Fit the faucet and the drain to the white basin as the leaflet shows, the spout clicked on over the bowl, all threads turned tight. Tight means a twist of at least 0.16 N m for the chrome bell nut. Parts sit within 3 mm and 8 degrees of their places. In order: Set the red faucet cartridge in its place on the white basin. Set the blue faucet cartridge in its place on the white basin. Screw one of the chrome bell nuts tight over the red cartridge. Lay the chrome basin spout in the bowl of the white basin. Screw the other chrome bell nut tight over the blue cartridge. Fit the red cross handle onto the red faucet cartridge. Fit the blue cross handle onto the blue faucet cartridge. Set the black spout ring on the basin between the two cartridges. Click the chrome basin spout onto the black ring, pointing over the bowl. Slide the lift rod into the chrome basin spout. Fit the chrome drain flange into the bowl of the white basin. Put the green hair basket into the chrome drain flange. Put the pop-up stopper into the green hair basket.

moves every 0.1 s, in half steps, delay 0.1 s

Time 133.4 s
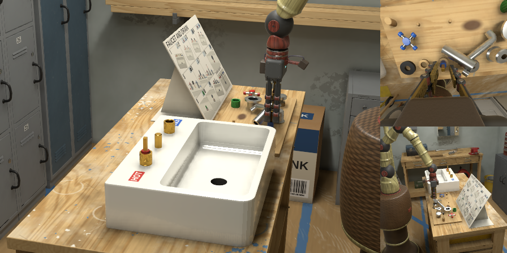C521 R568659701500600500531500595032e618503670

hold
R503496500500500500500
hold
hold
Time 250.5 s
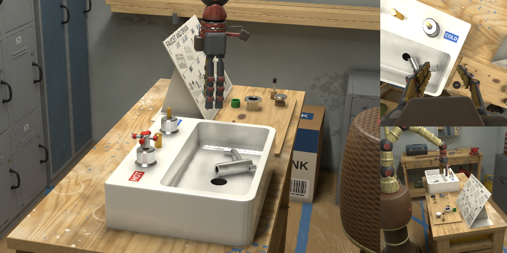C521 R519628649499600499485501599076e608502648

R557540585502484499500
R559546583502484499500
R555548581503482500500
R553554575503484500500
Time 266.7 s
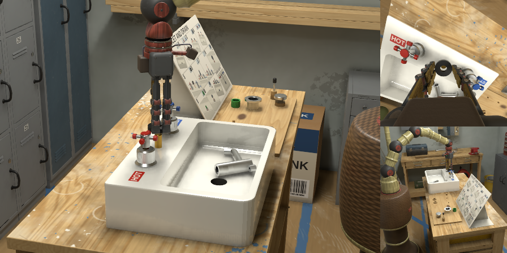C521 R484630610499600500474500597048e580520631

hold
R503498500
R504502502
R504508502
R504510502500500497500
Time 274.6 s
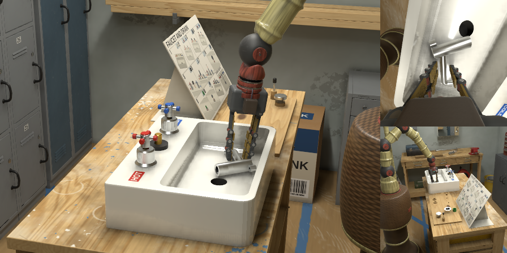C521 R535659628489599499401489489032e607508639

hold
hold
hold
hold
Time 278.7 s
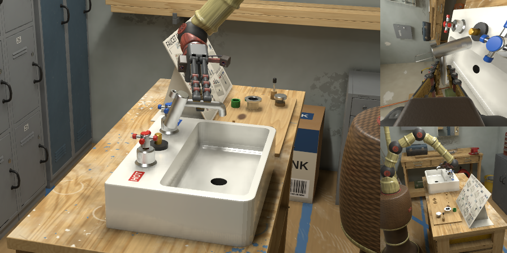C521 R509619615504533406493594532018e581523664

R480480492481526479500
R480480492479526481500
R480482492479526481500
R473482490482524481500
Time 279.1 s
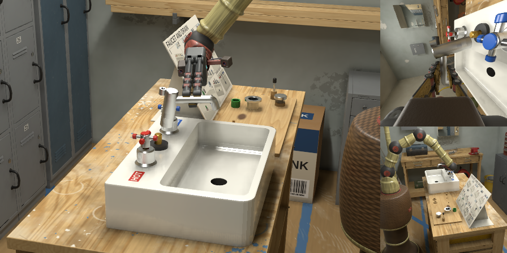C521 R504616613490519402513598518018e580524665

R469484487484520484500
R473494490491512491500
R483504493
R492502496
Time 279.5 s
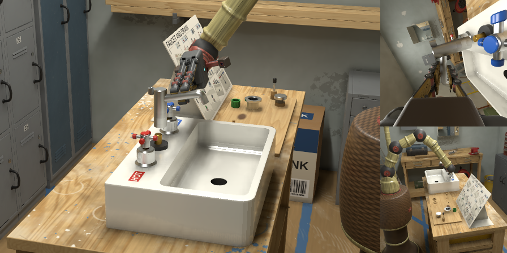C521 R497614611478511403526596505018e579525664

hold
hold
hold
hold
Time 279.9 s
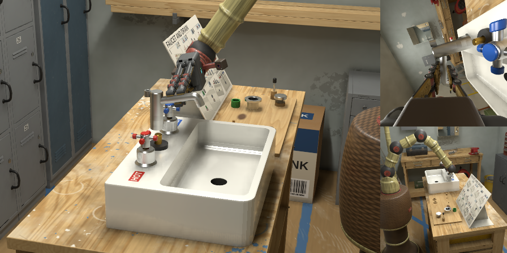C521 R496615611477511403526596505018e578526663

R503496500
R503498500500500503500
R506502501498498504500
R507506500
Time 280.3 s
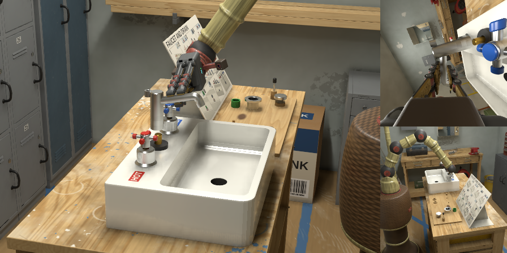C521 R496615611477511403526596505018e578526663

R507508500500496503500
R506506498500496503500
R504504499
R503504500
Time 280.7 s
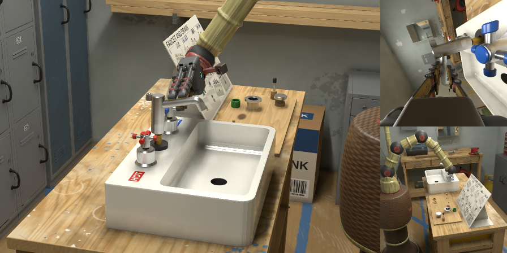C521 R497617610480510403524597505018e576528664

R504506502
R503508500
R503508500
R502512499
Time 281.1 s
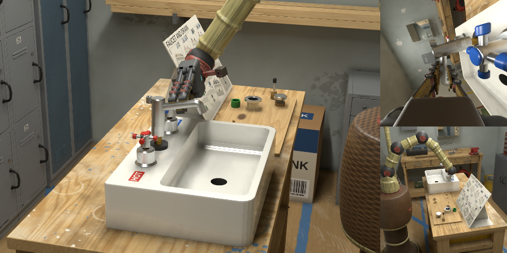C521 R497619611480509402524597504018e575530664

R500514500
R502506499
R503504500
R504506502
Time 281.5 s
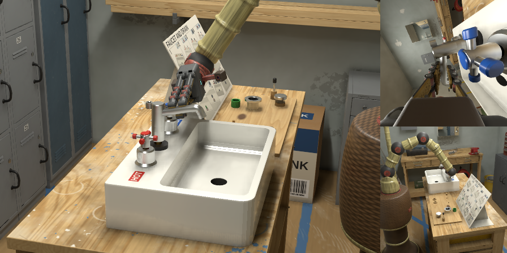C521 R497622610480510402525597505018e574532664

R503506500
R503508500
R503506500
hold
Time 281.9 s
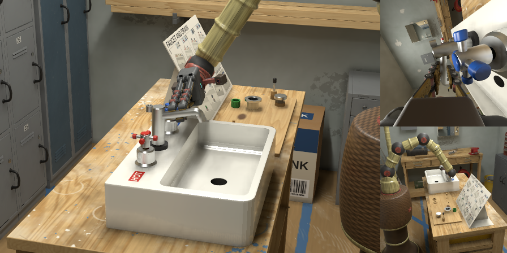C521 R497624610480509402524597504018e573533665

hold
hold
R500506500
R500510500
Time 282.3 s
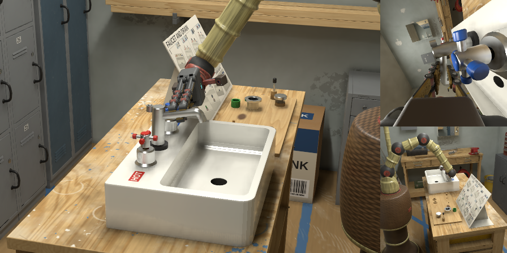C521 R497625610480509402524597504018e572534665

R500512500500500497500
R500516500502500496500
R500520500
R500524500503502493500
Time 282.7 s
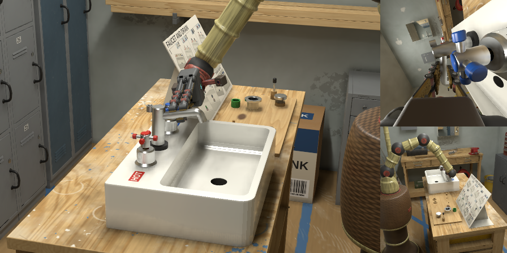C521 R497625610481508402523597504018e572535665

R500528500
R500530500505502494500
R500498500500500500500
hold
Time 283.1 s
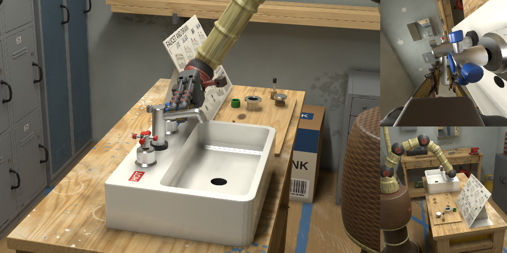C521 R497625610481507402524597502018e571536665

hold
hold
hold
hold
R504494499500500500500
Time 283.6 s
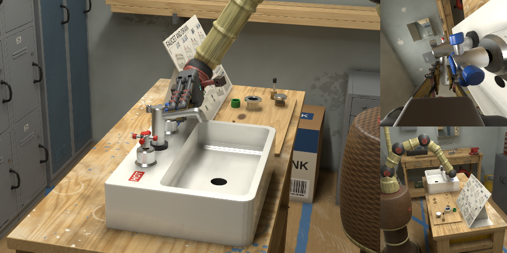C521 R497625611481507402524597502018e571535665

hold
hold
hold
hold
R504496499500500500516
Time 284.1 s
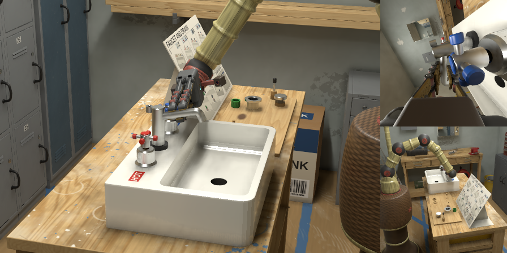C521 R497625611481507402525597502018e572535665

hold
hold
hold
hold
hold
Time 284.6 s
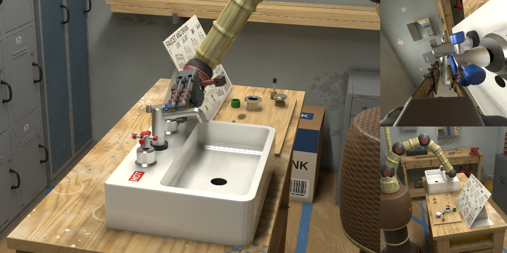C521 R497624610481507402525597502026e572535665

hold
hold
R503496505506498501500
R505494511519496499500
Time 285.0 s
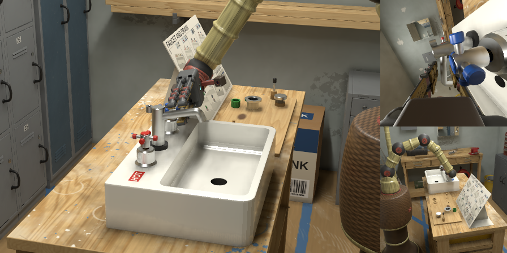C521 R497625610481507402525597502034e572535665

R504490517531494495500
R504482519535492495500
R502476520536492492500
R501472519534492493500
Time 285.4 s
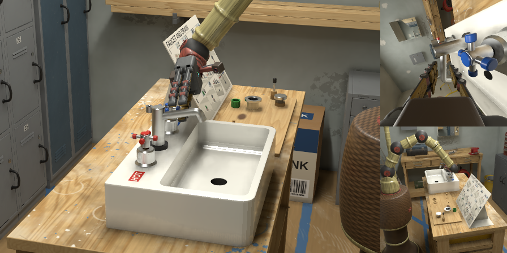C521 R497623614487528405527593524034e576527664

R507466524528494495500
R516466537517496496500
R530468560509502496500
R541478583509506496500
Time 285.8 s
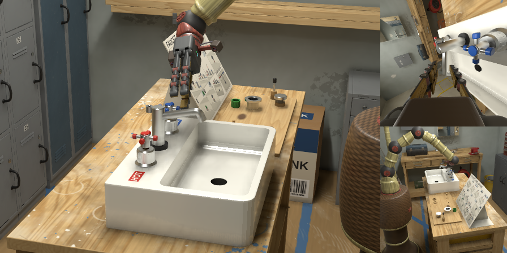C521 R499617620491544411530587540034e583519663

R551486596514508495496
R556496600519508492500
R555500599520510491500
R555502599520510491500
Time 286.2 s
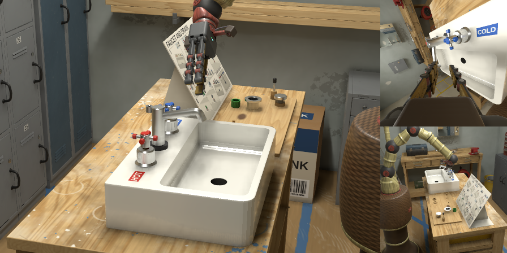C521 R509615641488554417536581547031e593512669

R555506599522510489500
R554508601522512489500
R556508600522512489500
R556508600522510489500
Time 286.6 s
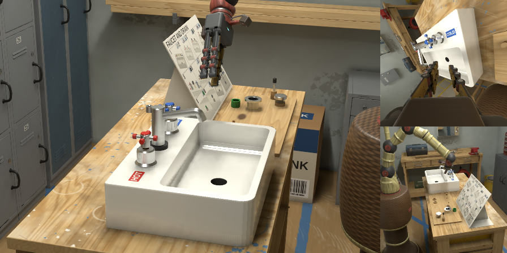C521 R520617662485566427546571554030e603506673

R556510600522510489500
R556512600522512489500
R555514599522512489500
R555514599522510489500
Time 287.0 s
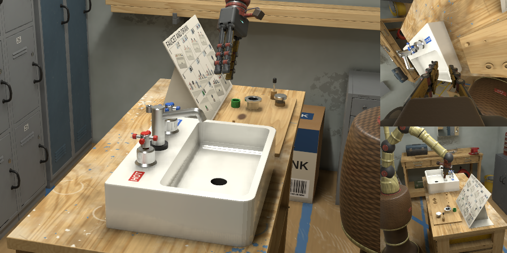C521 R531619683484577439556558559030e611503677

R556514600522510489500
R556514600522512489500
R556516600522512489500
R556518600522512489500
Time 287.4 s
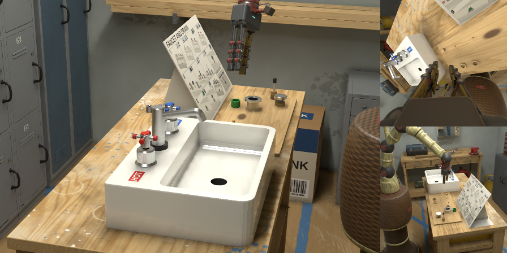C521 R542623704485587452564545562030e617502680

R556518600522512489500
R555520599522510489500
R555520599522510489500
R555520599522512489500
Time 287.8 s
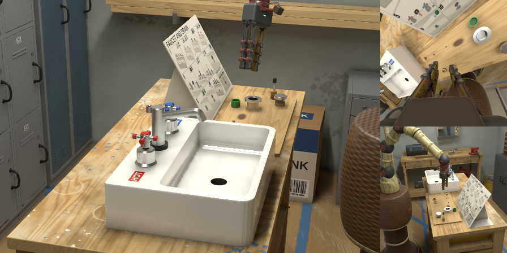C521 R553627725488594467572531562030e620502684

R556522597522512489500
R556524597524512488500
R553526597524512488500
R553528597522512489500
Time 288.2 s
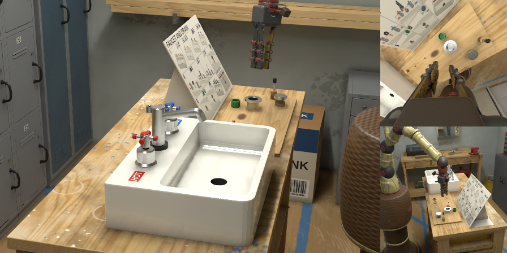C521 R564632746493598482579516559030e622503689

R554530594520510491500
R553532592520510491500
R547534584517508493500
R538534568513506494500
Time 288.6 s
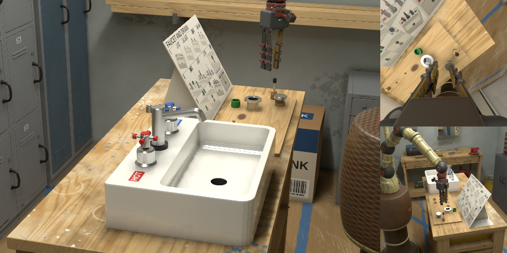C521 R575639767498600496584503554030e623507696

R529532548
R517528527
R507518510503500500500
R503508500
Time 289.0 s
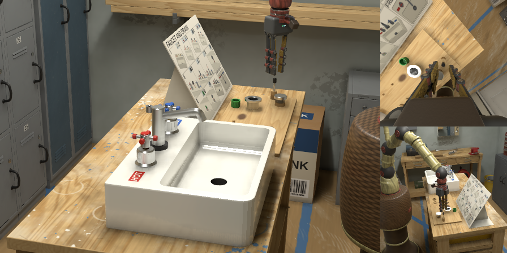C521 R580645776500600500585500552030e622511703

hold
hold
hold
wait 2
R499496496
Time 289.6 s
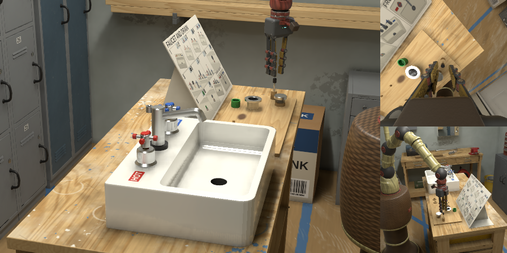C521 R580646776500600501585500552030e622512704

R498496494
hold
R500498497
hold
hold
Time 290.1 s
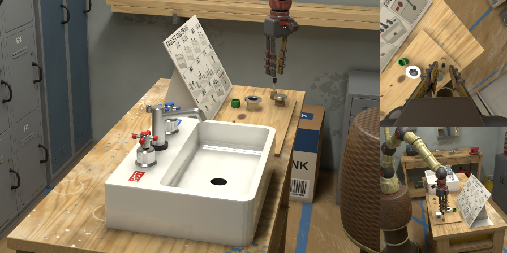C521 R580646776500600501585500552030e622512703

R499510498
R499526498
R499534498
R499526498
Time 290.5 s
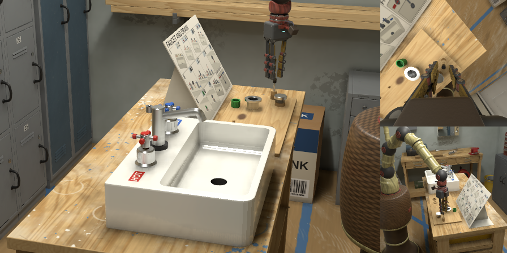C521 R580650776500600500585500552030e621513705

R500514497
hold
hold
R500496497500500500477
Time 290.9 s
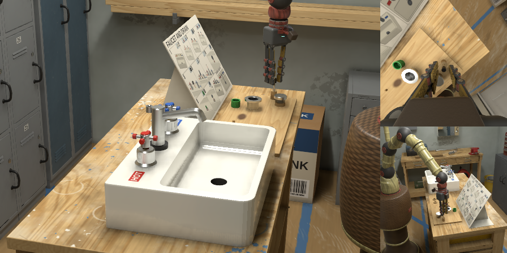C521 R579653776500600501585500552030e620515706

R500496497
hold
hold
hold
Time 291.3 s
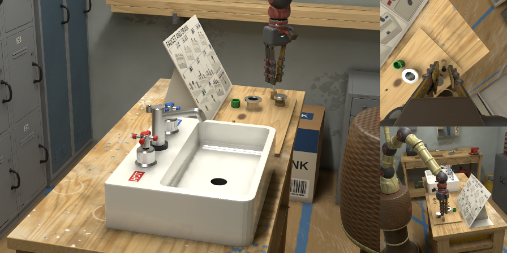C521 R579653776500600500585500552022e620515706

hold
hold
hold
hold
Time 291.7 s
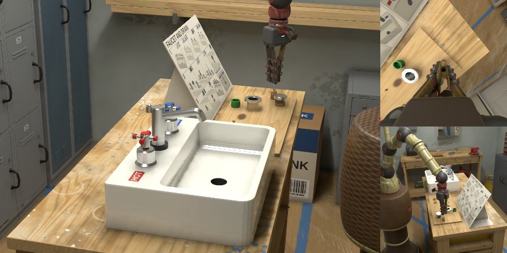C521 R579653776500600500585500552011e620515706

hold
R500480497
R500460497
R500442497
R499438491
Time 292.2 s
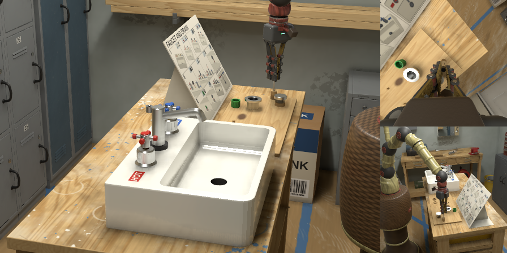C521 R579650776500600501585500552010e621513705

R486438473
R472444449500502500500
R457446428
R447450415500504500500
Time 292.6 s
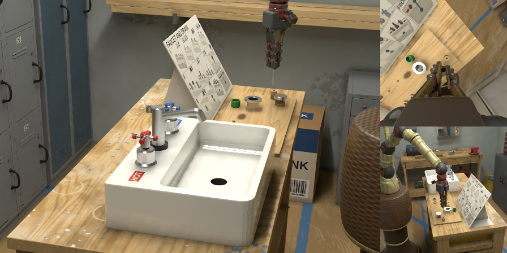C521 R577638771500600501586500552010e623507697

R446454409499504498500
R444458407497504500500
R444460407498506501500
R444462407498506501500
